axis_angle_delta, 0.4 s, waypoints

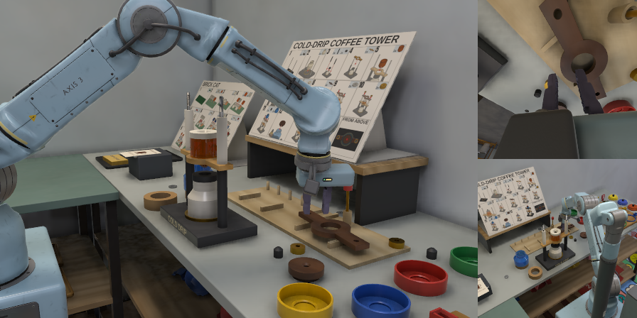R 634 -202 871, 7 14 -99, 89 -45 0, 26. Camera 115 -840 1146, 48 85 -21, 87 -49 0

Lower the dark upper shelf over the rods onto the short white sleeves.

position: 0.4 -0.2 -3.6; rotation: -0.60 0.78 -0.18 0.3
